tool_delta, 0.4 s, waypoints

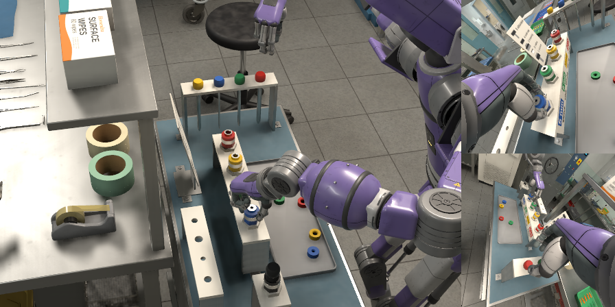R 112 994 1493, -1 100 1, -39 0 -92, 40, tips 15 19 124, 24 74 125, 6 74 126, -9 41 66. L 55 1119 1035, 0 100 1, 73 1 -69, 26, tips 15 -26 124, 24 -66 125, 6 -67 125, -10 -41 64. Base. Camera 1268, 0 68 74, 100 -1 0

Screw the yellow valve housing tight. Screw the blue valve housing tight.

R500500500500500501499t500500500r500500500 L499500500499499524485t501482495i499508498m499508497r500500496 B500500500
